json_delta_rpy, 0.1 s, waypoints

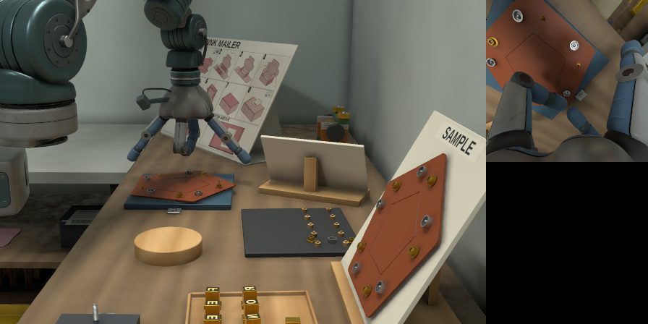R 501 145 43, 1 0 -100, 55 83 1, 7, tips 0 -13 124, 117 0 144, 0 13 124, -119 0 143. Base. Camera 80 -976 358, 42 87 -26, 90 -44 0

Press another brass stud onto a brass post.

{"arm": {"position": {"x": -0.4, "y": -1.8, "z": 23.6}, "rotation": {"roll": -0.1, "pitch": 0.1, "yaw": -4.7}, "grip": 0.07, "thumb": {"thumb_x": 0.0, "thumb_y": -2.6, "thumb_z": 2.6}, "index": {"index_x": 5.2, "index_y": 0.0, "index_z": -4.2}, "middle": {"middle_x": 0.0, "middle_y": 1.9, "middle_z": 2.6}, "ring": {"ring_x": -3.6, "ring_y": 0.0, "ring_z": -3.7}}, "base": {"forward": 1.0, "left": 0.0, "turn_left": 0.0}}
